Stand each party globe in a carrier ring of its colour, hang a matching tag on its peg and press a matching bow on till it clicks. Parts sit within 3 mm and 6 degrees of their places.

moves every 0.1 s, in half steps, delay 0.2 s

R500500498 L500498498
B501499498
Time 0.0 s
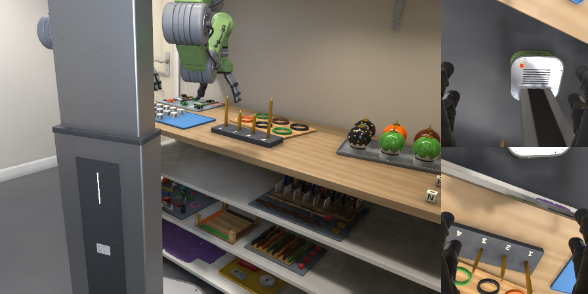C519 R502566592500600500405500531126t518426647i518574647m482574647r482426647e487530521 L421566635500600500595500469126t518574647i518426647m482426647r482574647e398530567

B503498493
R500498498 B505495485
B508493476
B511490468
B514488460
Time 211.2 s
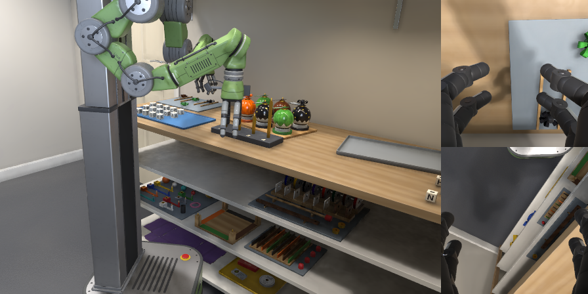C519 R513577529500600500511500599126t518426647i518574647m482574647r482426647e441543530 L482591749500600499424500565055t518535647i518465647m482465647r482535647e467545675

L414520555
L422520550502496500500
L442518538
L459514526
L481508512
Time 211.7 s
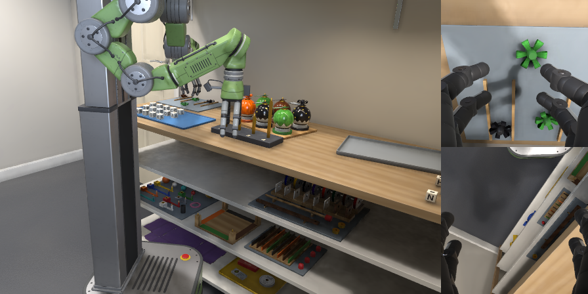C519 R513577529500600500511500599126t518426647i518574647m482574647r482426647e441543530 L460596764501600499422501563055t518535647i518465647m482465647r482535647e459541687

hold
hold
hold
hold
hold
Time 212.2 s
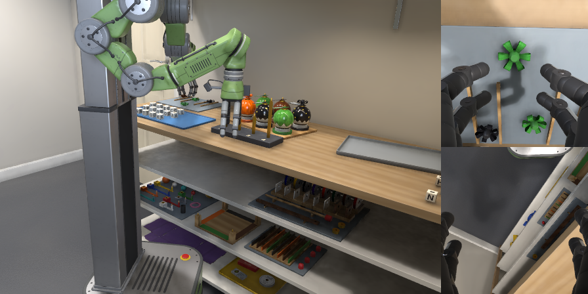C519 R513577529500600500511500599126t518426647i518574647m482574647r482426647e441543530 L457598767500600500422500562055t518535647i518465647m482465647r482535647e456539690

hold
L502500498
hold
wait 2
L498514498
L498530498
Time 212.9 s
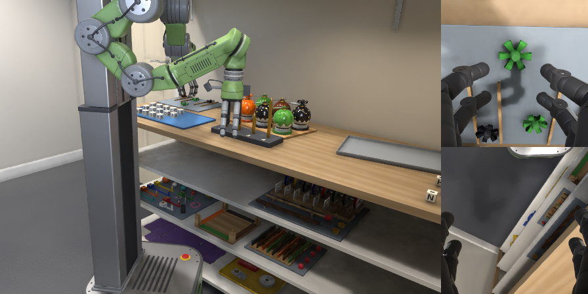C519 R513577529500600500511500599126t518426647i518574647m482574647r482426647e441543530 L457598767500600500422500562055t518535647i518465647m482465647r482535647e457539690

L498542498
L500542498
L500540498
L500530498t500497500i500503500m500503500r500497500
L498516498t500491500i500509500m500509500r500492500
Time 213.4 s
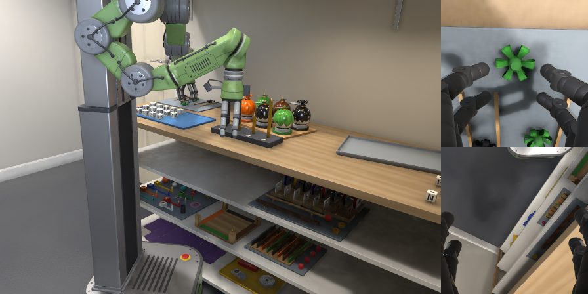C519 R513577529500600500511500599126t518426647i518574647m482574647r482426647e441543530 L457607767500600499422501562055t518535647i518465647m482465647r482535647e457541690

L498504498t500487500i500512500m500512500r500488500
Lt500494500i500505500m500505500r500495500
Lt500497498i500506498m500503498r500497498
Li500508497m500502498r500498498
Lt500492498i500511498m500506499r500494499
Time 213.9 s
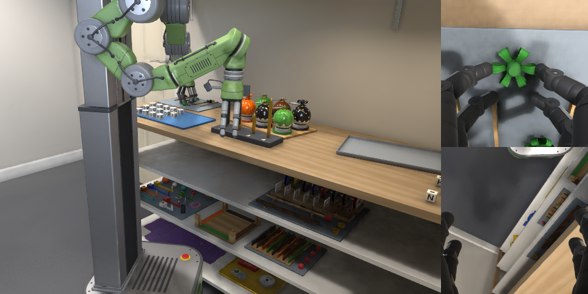C519 R513577529500600500511500599126t518426647i518574647m482574647r482426647e441543530 L457610767500600500422500562044t518528648i518469648m482474647r482526647e457542690

L502494496
L509478489
L521462476
L543452456500502500500
L563452438500504502500
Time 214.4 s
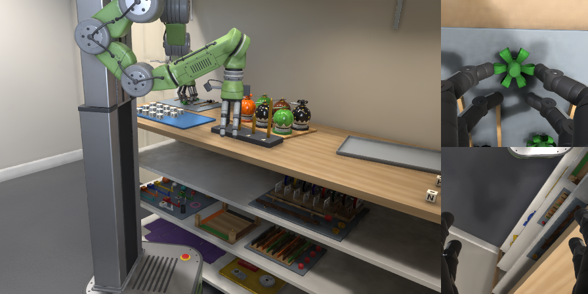C519 R513577529500600500511500599126t518426647i518574647m482574647r482426647e441543530 L458608766500600500422500562040t518527647i518471647m482480645r482520645e457542689

L574454427500504502500
L581460422498504500500
L581464420498506500500
L581464422498506500500
L579464422498506500500
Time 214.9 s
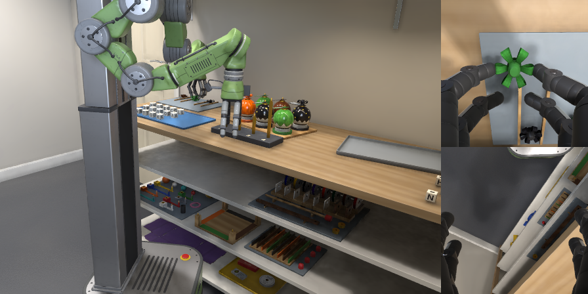C519 R513577529500600500511500599126t518426647i518574647m482574647r482426647e441543530 L475597749499600501424499565037t518526647i518473647m482480645r482520645e463548675

L579464422
L581464420498504498500
L581464422498506498500
L581464422498506500500
L581466422498504500500
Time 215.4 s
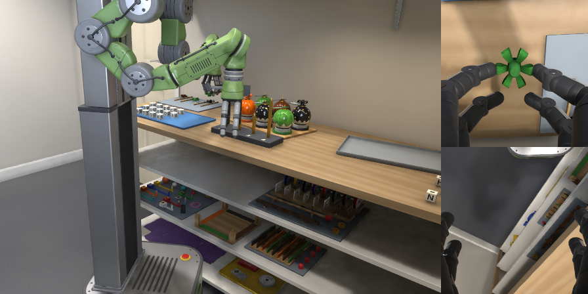C519 R513577529500600500511500599126t518426647i518574647m482574647r482426647e441543530 L496587729500600501427499568036t518525647i518473647m482480645r482520645e469549661

L581464420498504500500
L579464420498506500500
L579464422
L579466422498504500500
L579468422498506500500
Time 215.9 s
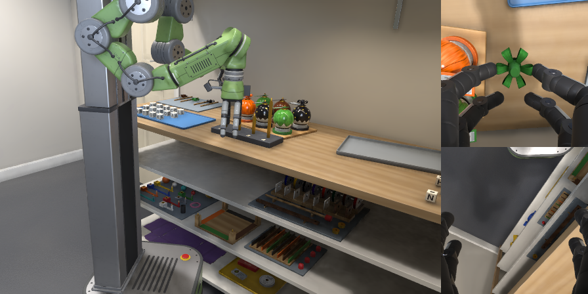C519 R513577529500600500511500599126t518426647i518574647m482574647r482426647e441543530 L516579709499600501430499571035t518525646i518474647m482480645r482520645e474545652

L581472420498506498500
L581478420498504498500
L581484418498504498500
Re500502500 L581490418498506500500e532478483
L581494420500506498500
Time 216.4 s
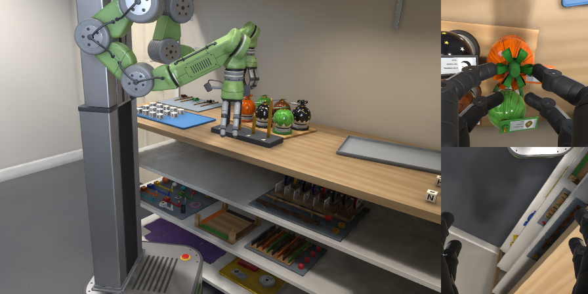C519 R513577529500600500511500599126t518426647i518574647m482574647r482426647e441543530 L537572689499600500433499574035t518525646i518474647m482480645r482520645e480537646

L579496422500504498500
L576500424498504498500
L567500433498504498500
L556500444500504498500
L541502458
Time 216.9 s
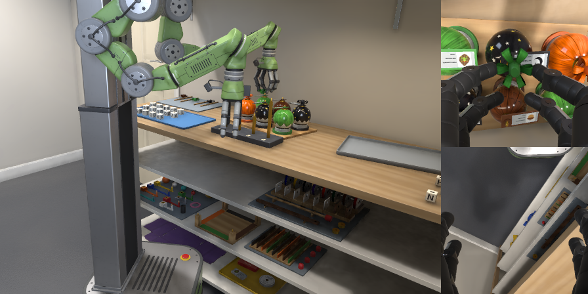C519 R513577529500600500511500599126t518426647i518574647m482574647r482426647e441543530 L558571668499600500436499577035t518525646i518474647m482480645r482520645e490535642

L527504471498502498500
L514504485
L505504494
L498506500
L496506500
